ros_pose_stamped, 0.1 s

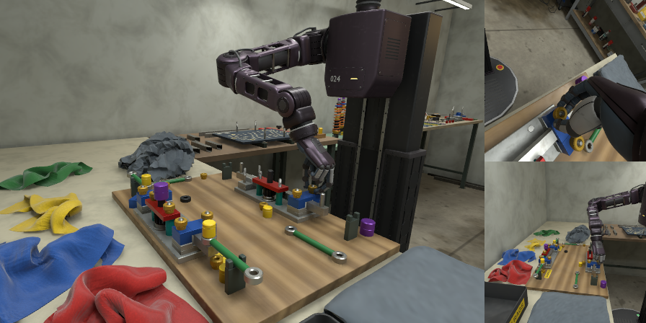R 340 100 89, 7 -19 -98, -35 92 -21, 15, tips 12 25 104, 20 53 105, 6 52 105, -8 33 49, -18 34 44. Base. Camera 879 545 319, -58 -78 -25, -81 59 3
pose: {position: {x: 0.3397, y: 0.0997, z: 0.0885}, orientation: {x: -0.178, y: 0.978, z: -0.102, w: 0.017}}
gripper: {position: 0.0149}
thumb: {thumb_x: 0.0119, thumb_y: 0.0255, thumb_z: 0.1042}
index: {index_x: 0.0202, index_y: 0.0535, index_z: 0.1051}
middle: {middle_x: 0.0057, middle_y: 0.0524, middle_z: 0.1050}
ring: {ring_x: -0.0081, ring_y: 0.0333, ring_z: 0.0492}
little: {little_x: -0.0178, little_y: 0.0338, little_z: 0.0438}
base: {forward: 0.0000, left: 0.0000, turn_left: 0.000}

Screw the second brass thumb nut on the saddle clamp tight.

pose: {position: {x: 0.3366, y: 0.1031, z: 0.0892}, orientation: {x: -0.101, y: 0.990, z: -0.103, w: 0.009}}
gripper: {position: 0.0003}
thumb: {thumb_x: 0.0151, thumb_y: 0.0401, thumb_z: 0.0994}
index: {index_x: 0.0189, index_y: 0.0466, index_z: 0.1031}
middle: {middle_x: 0.0053, middle_y: 0.0457, middle_z: 0.1024}
ring: {ring_x: -0.0081, ring_y: 0.0343, ring_z: 0.0482}
little: {little_x: -0.0176, little_y: 0.0340, little_z: 0.0434}
